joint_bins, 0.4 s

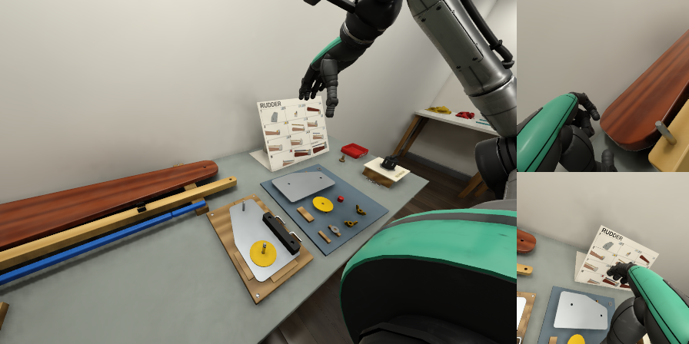R joints 2 95 48 115 84 -103 48, 398 -407 347, 0 0 -100, 91 -42 0, 96, tips 15 -24 116, 21 117 117, 4 119 118, -13 119 115, -28 115 94. L joints 47 42 -2 52 92 -58 -65, 667 459 65, 47 -25 -85, -75 40 -53, 30, tips 16 -16 108, 16 -78 108, 6 -43 74, -10 -40 66, -21 -39 60. Torso joints 239. Base. Head -35 30. Camera 132 -52 447, 64 -50 -58, -57 -82 7

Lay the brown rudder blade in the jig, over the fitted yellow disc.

128 115 124 118 119 133 123 255 128 128 128 128 128 128 128 128 128 128 128 128 128 128 128 128 128 128 128 128 128 128 81 128 128 128 128 128 128 128 128 128 128 128 128 128 128 128 128 128 128 128 128 128
